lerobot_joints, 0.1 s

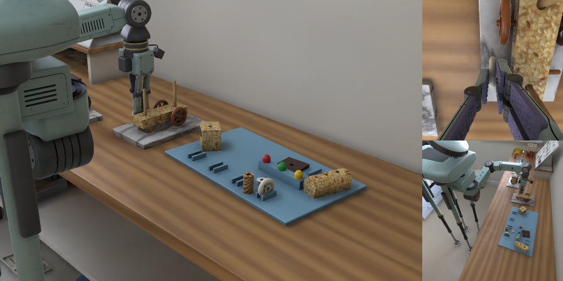R joints -92 101 79 100 77 99 -15, 602 325 71, 0 0 -100, 9 -100 0, 9. Torso joints 617. Base. Camera -169 -967 632, 56 72 -41, 79 -62 1
{"j1.pos": -92.1, "j2.pos": 101.3, "j3.pos": 78.8, "j4.pos": 99.9, "j5.pos": 76.5, "j6.pos": 98.9, "j7.pos": -15.0, "grip.pos": 7, "t1.pos": 617.3, "forward.pos": 0.0, "left.pos": 0.0, "turn_left.pos": 0.0}

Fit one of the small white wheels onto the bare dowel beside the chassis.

{"j1.pos": -91.9, "j2.pos": 101.4, "j3.pos": 78.7, "j4.pos": 100.6, "j5.pos": 76.3, "j6.pos": 98.8, "j7.pos": -15.9, "grip.pos": 7, "t1.pos": 617.2, "forward.pos": 0.0, "left.pos": 0.0, "turn_left.pos": 0.0}
